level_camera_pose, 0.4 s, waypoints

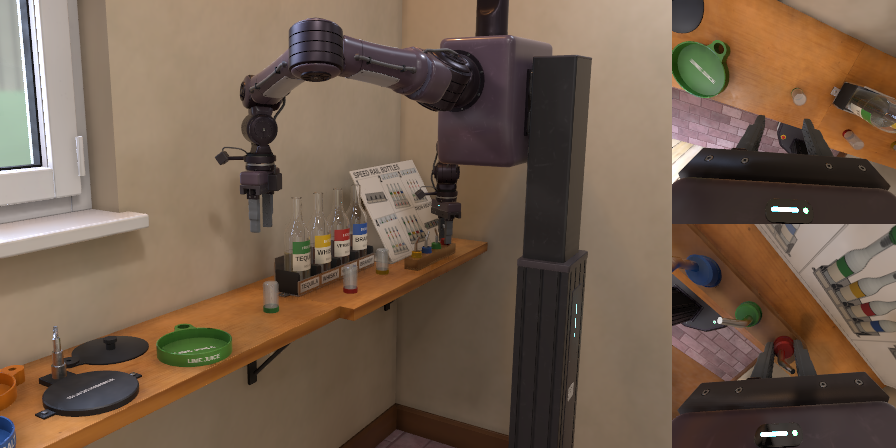R 339 447 2026, 0 100 0, -32 0 95, 27. L -164 283 1436, 0 100 0, 31 0 95, 54. Base. Camera 496, 0 19 98, 100 0 0
R585612757500600500468500595027 L459571609500600500531500595054 B500500500

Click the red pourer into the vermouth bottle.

R585610757500600500468500595000
